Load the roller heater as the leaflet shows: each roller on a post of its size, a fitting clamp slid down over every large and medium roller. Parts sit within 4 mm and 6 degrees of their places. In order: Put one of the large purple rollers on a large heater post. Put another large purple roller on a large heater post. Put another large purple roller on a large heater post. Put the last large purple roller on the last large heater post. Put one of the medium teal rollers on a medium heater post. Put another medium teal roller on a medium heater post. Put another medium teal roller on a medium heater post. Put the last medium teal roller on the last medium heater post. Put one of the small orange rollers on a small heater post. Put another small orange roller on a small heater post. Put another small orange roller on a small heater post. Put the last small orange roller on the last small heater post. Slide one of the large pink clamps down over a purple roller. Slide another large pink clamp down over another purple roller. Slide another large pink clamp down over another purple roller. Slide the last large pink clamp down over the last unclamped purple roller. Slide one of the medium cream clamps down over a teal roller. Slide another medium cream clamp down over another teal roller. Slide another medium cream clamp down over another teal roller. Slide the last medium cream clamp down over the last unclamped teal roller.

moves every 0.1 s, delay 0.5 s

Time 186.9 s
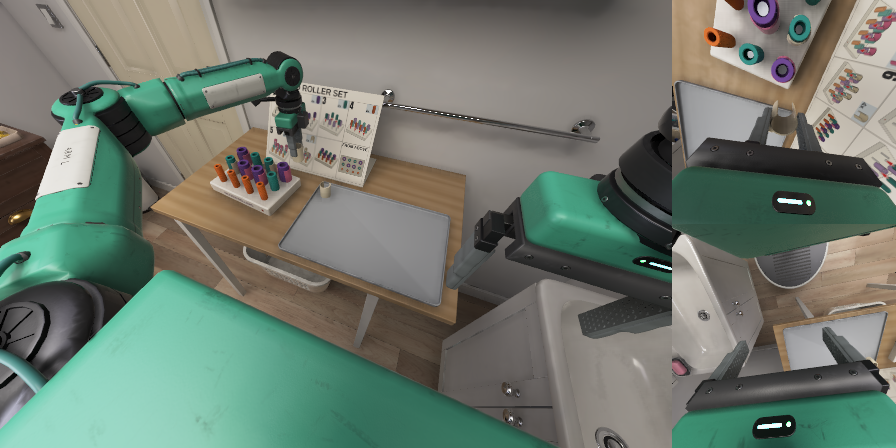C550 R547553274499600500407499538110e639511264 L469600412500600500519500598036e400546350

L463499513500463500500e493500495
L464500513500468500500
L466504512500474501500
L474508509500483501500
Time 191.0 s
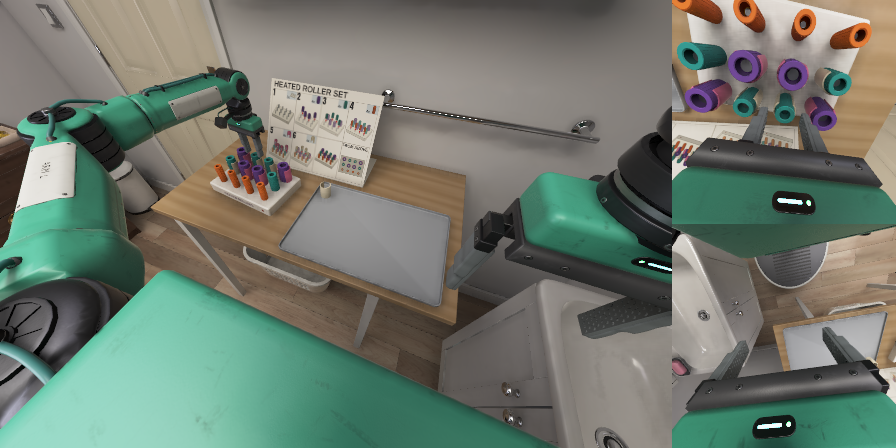C550 R548553274499600500407499538110e639511264 L431610426500600500413500549047e389551343

L555503476500493500500e522500513
L554503476500493499500e525497514
L554506477500493499500
L552511478500492500500
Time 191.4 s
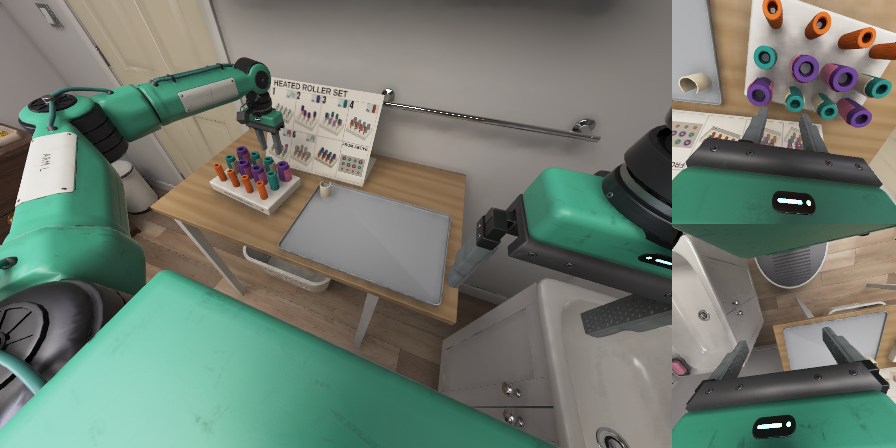C550 R548552274499600500407499538110e639511264 L451605418500600501409500542047e391547345

L545519480500493500500
L536526484500494500500
L521525490500495499500
L509519495500497499500e508507503
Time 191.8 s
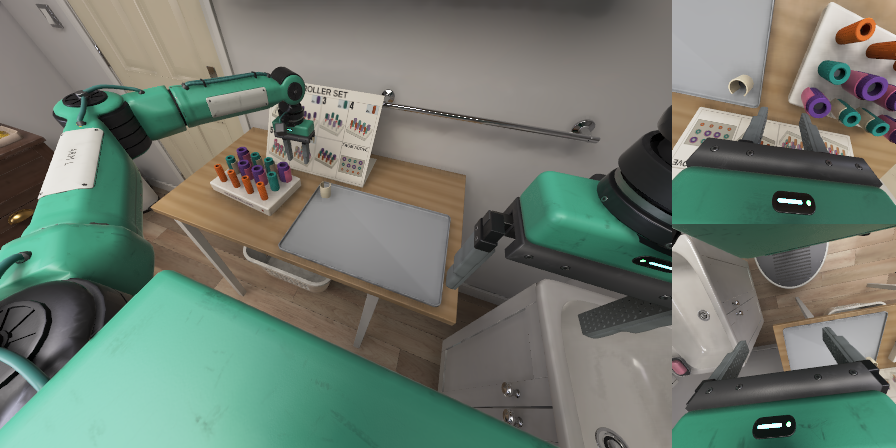C550 R547553274499600500407499538110e639511264 L474608409500600500405500532047e400547350

L501510498e505502502
hold
hold
L500500499
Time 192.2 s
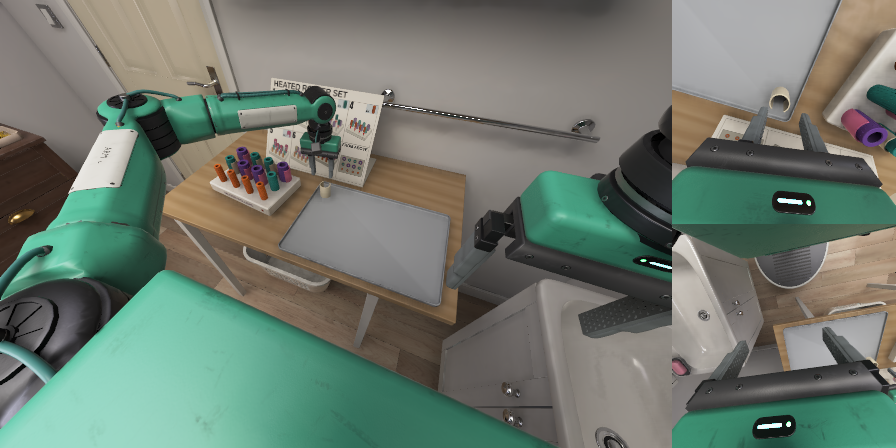C550 R547553274499600500407499538110e639511264 L493618401500600500402500521047e412551356

L499508499500501500500
L498517499500502500500
L498521499
L499518499
L500510499
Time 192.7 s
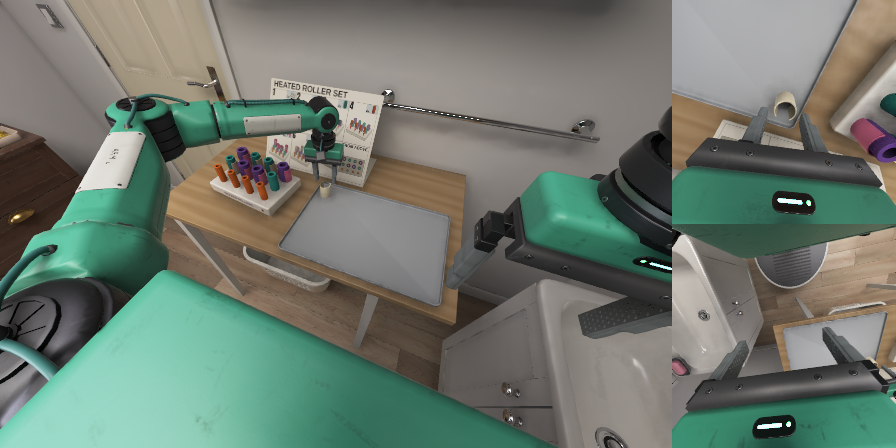C550 R547553274499600500407499538110e639511264 L493621401500600500402500521047e413552356

hold
hold
hold
L500499499500500500485
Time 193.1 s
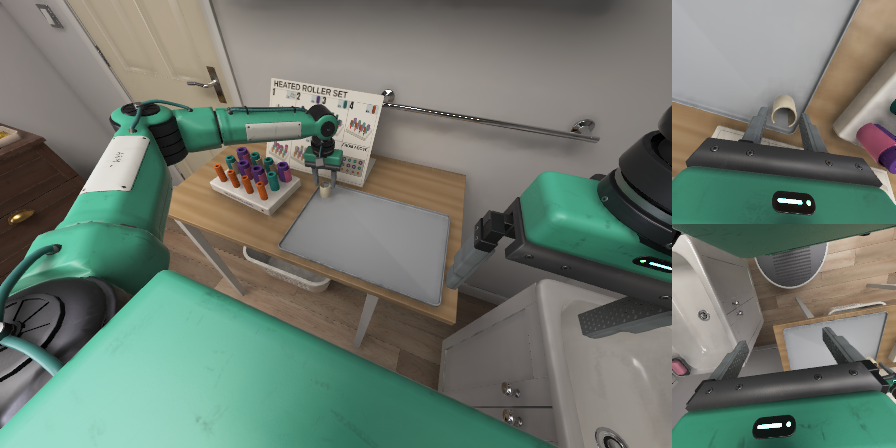C550 R547553274499600500407499538110e639511264 L493627401500600500403500522047e413555356

hold
hold
hold
L500489499500500500495
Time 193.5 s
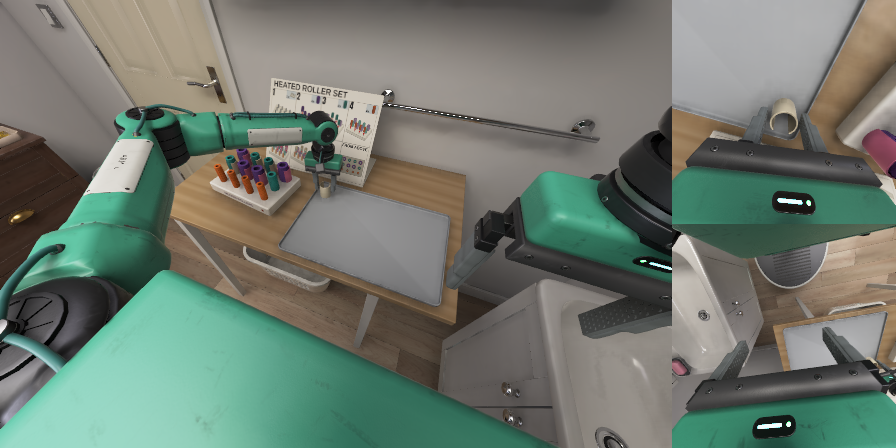C550 R547553274499600500407499538110e639511264 L493630401500600500403500522047e413556356

L500471499
L500463498500502500500e500484500
L499469498500505500500e500486500
L498477499500511500500e501489500
L497479499500518500500e498494499
